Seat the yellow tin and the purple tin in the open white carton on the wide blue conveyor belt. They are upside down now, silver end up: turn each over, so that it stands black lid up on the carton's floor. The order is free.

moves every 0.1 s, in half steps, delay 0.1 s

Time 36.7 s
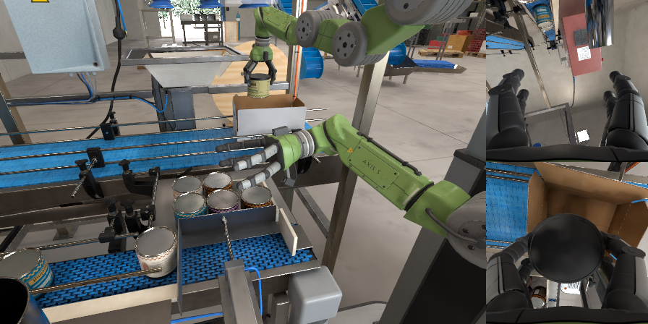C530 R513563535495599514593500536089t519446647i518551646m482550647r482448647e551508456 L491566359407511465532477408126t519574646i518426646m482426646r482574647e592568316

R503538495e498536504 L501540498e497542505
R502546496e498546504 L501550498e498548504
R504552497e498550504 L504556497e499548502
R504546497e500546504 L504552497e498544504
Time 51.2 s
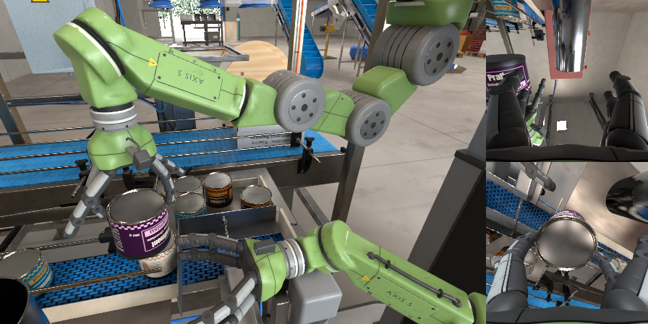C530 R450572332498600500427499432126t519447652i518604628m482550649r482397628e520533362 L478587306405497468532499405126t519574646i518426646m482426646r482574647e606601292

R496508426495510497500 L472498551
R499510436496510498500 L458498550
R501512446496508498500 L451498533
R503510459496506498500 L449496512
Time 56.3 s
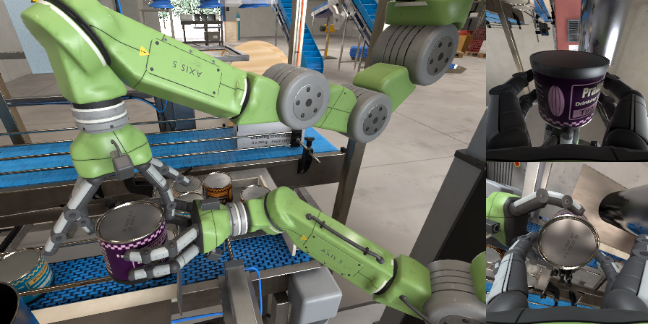C530 R455567321501600497420499440126t519448652i518601630m482555649r482397628e520529355 L456577320405495468532497405094t519557648i518447647m482446647r482556646e582596305

R504492500i500499501r500501501
R506474501t500493499i500490508m500504500r500510508
R505456503t500491499i500489509m500506500r500511509 L503496499497500501500
R507442504i500491506m500507500r500511508 L503496499482500495500
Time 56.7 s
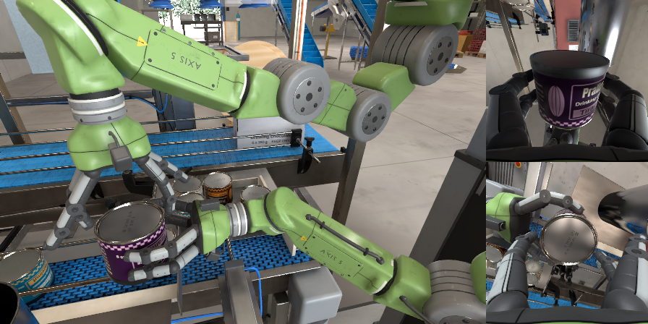C530 R455563321501600497420499440126t519444651i518595636m482557649r482402633e520527355 L455577320405494468532497405094t519557648i518447647m482446647r482556646e582596305

R507436504500502500500t499493497i500489505m500511499r500515508 L502496501464498488500
R508444502498506499500t499492497i500487506m500510499r500516508 L502496501437496478500
R507460499496512500500t500492497i500488505m500508499r500514507 L503498499415494472500
R505478498494516499500t500494498i500492502m500504499r500510504 L503496499407494470500
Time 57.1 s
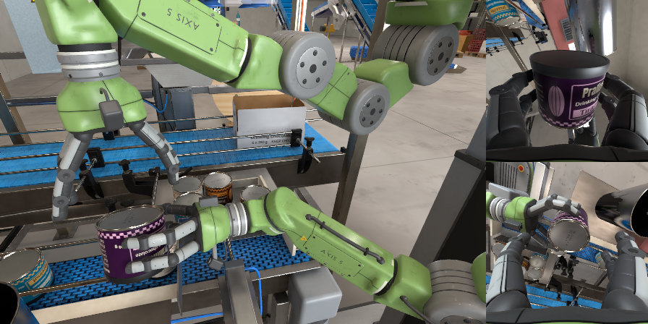C530 R456551321502600496418499442126t518433649i518579645m482569648r482419643e520517356 L455577320405494468531459414094t519557648i518447647m482446647r482556646e582596305

R505496496494518499500i500495501 L504496502407494470500
R505502496494518499500t500498499r500504501 L502498501407494470500
R505504496494516499500i500499500r500502501 L503496499406494469500
R505502496493516501500 L503496499406494469500
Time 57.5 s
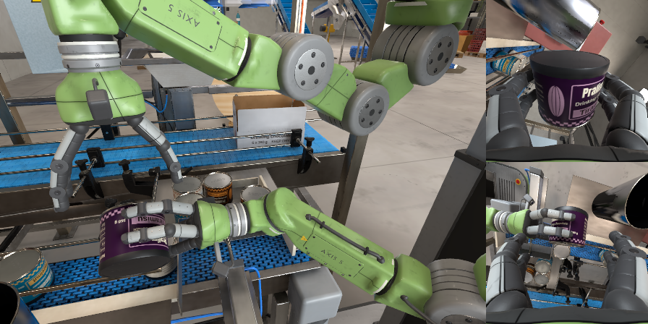C530 R456550320501600491411497454126t519429647i518573646m482571647r482427646e520517356 L455577320405494468518408465094t519557648i518447647m482446647r482556646e582595305

R506502497494516499500 L504496500406494469500
R506502497494516499500e502508505 L503496499406494469500e499498497
R505504496496514500500 L502498501406494469500
R504512497497508501500 L502498501406494469500
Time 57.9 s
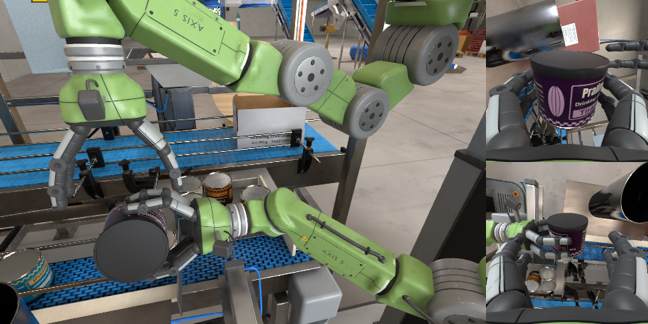C530 R456551319501599486406496465126t519428647i518572646m482571647r482428646e520520358 L455577320405494468495406535094t519557648i518447647m482446647r482556646e583594305

R502520501 L502496501406494469500t500477500r500456496
R503532504e500520504 L503496499407494470500e499496502
R500534504 L503496499410494469500
R501528503 L503496499427494476500
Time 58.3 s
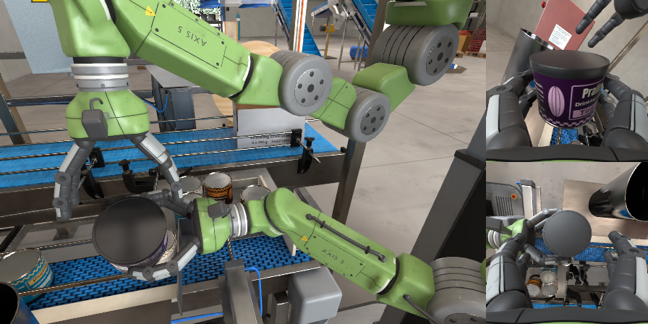C530 R456557319500599485406495467126t519428647i518572646m482572647r482428646e521524358 L455577320405494469474455586094t519557648i518447647m482446647r482556647e583594305

R502520501 L504496500447496484500
R504508502 L504496500471498492500
R504502502
hold
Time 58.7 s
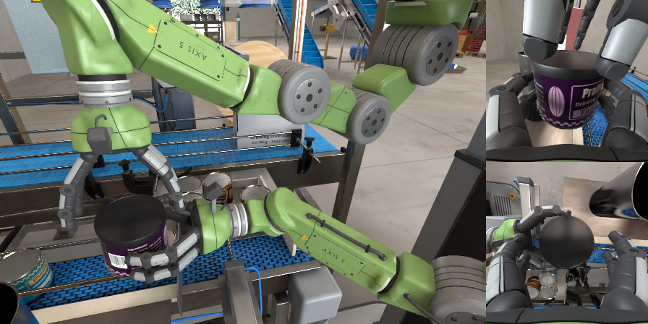C530 R455561320500599485406495467126t519428647i518572646m482572647r482428646e521528358 L456577320405494468469489594094t519557648i518447647m482446647r482556647e583593305

hold
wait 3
R504496497 L502496501
hold
hold
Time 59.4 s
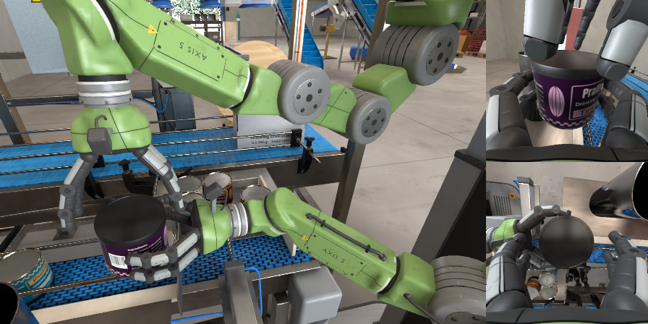C530 R455561319500599485406495467126t519428647i518572646m482572647r482428646e521528358 L456577320405494468469489594094t519557648i518447647m482446647r482556647e583593305

hold
R505520503497500501500t500505500i500494500m500495499r500506500e503514504
R506538505t500511500i500488500m500490499r500512500e509528509
R503542506t500511500i500488500m500489499r500512500e507528508
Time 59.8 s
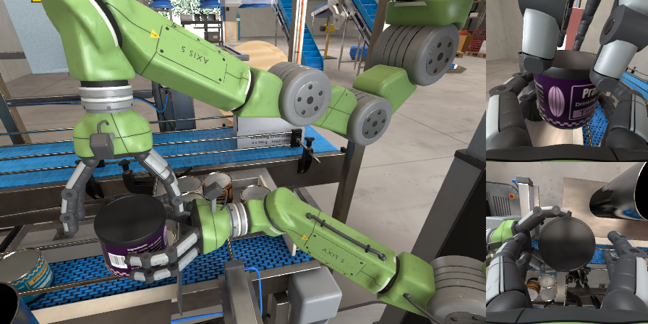C530 R456564319500599484406495467121t519432647i518569647m482568647r482432647e521529359 L455577320405494468469489594094t519557648i518447647m482446647r482556647e583593305

R500536504t500508500i500488500m500488500r500511500
R501526503t500506500i500488500m500488500r500512500
R502514501t500505500i500489500m500489500r500511500
R502504501t500505500i500500501m500500501r500505500
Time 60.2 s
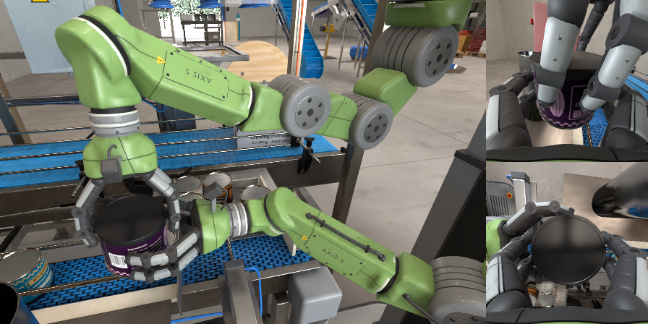C530 R455571320500599484406494467095t519443647i518555646m482555646r482447647e522535360 L456577320405494468469489594094t518557648i518447647m482446647r482556647e583593305

Rt500507500i500502501m500502501r500499500
Rt500498500i500494500m500494500r500505500
Rt500507501i500477500m500476500r500520500
Rt500518500i500462496m500462496r500534497
Rt500525499i500458494m500457494r500542494
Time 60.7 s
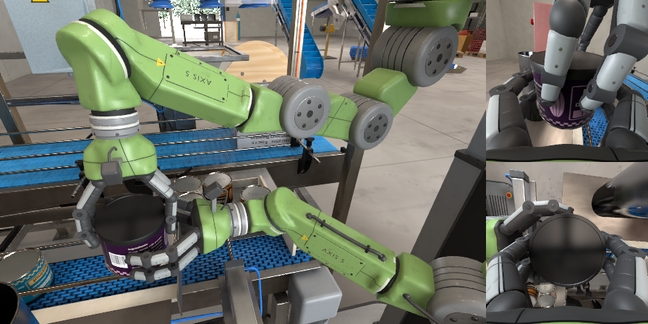C530 R455571320500599484406494467090t519447647i518553647m482553647r482448646e522535360 L456577321405494468469489594094t518557648i518447647m482446647r482556647e583593305

Ri500459493
Ri500459493
Lt500483501i500530498m500531498r500466499
L503498499t500494501i500510501m500510501r500488501
L504498500t500501500i500499500m500499500r500501500
Lt500501500i500499500m500499500r500501500
L504498500t500501500i500499500m500499500r500502500
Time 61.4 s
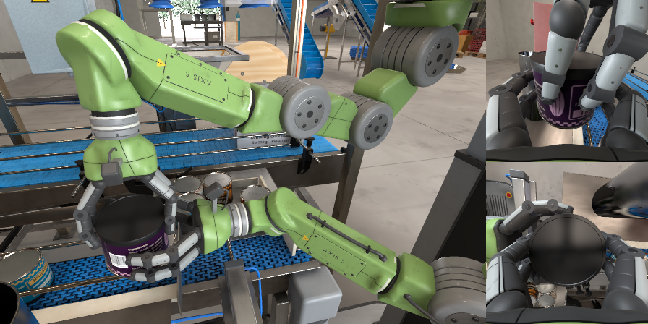C530 R455572320500599484406494467088t519448647i518552647m482553647r482449647e522536360 L456577320405494468469489594098t518559648i518445647m482444647r482557647e583594305

L506498501t500502500i500498500m500499500r500502500
R499492502499500502500 L512500504t500505499i500494500m500495500r500505500
R478476500500498504500 L531502509t500509499i500488500m500487500r500510500
R456460506501494507500 L551502515t500513499i500484500m500484500r500514500
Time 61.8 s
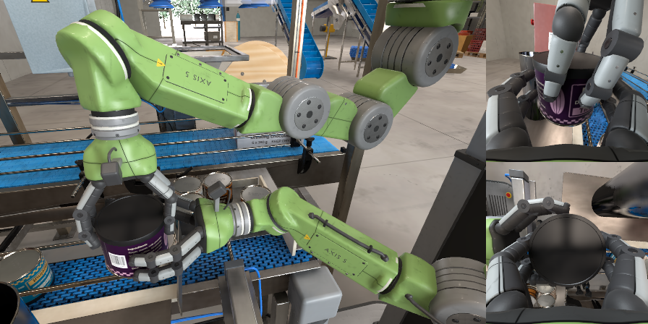C530 R455572320499599484406494467088t519448647i518552647m482553647r482449647e522536360 L457577321405494468469489594103t518561647i518443647m482442647r482560647e584594305

R447458538505484516500 L554502517
R451466573509474525500 L551502515500500500500
R471486604513470527500 L545500514i500498500
R494506621515468528500 L536500514
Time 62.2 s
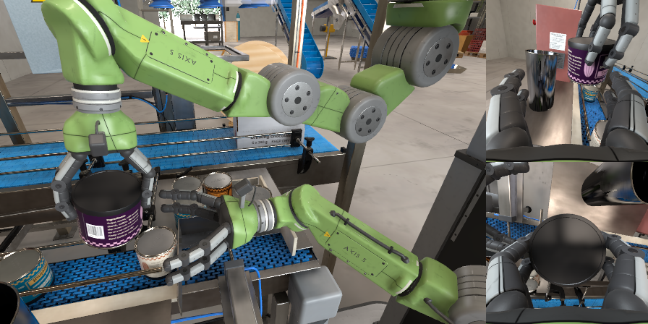C530 R443564331488599488413484453088t519448647i518552647m482553647r482449647e518530362 L469578324405494468469489594126t518574646i518427647m482426647r482574647e591595303

R517522624517466524500e555558558 L522498509
R533528623518466523500e569558558
R546530621519468519500
R553530620519470516500
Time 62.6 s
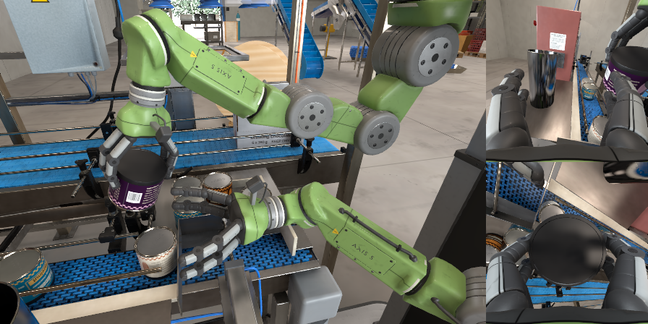C530 R445569355474596494429476433088t519448647i518552647m482553647r482449647e529542375 L472578326405494468469489594126t518574646i518426647m482426647r482574647e594596302

R555522619519472515500e570560548 Le497498501
R558518618519474512500
R560512619520474510500
R560506619520472508500
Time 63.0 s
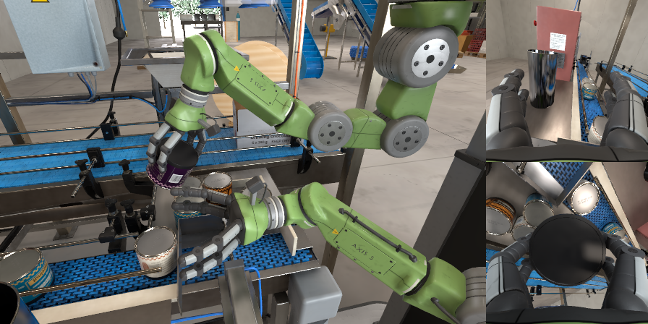C530 R457575385462592500451480415088t519448647i518552647m482552647r482449647e546556386 L472578326405494468469489594126t518574646i518426647m482426647r482574647e593596302

R560502619521474507500
R560498619521474507500
R563494618521476504500
R563492618521476502500
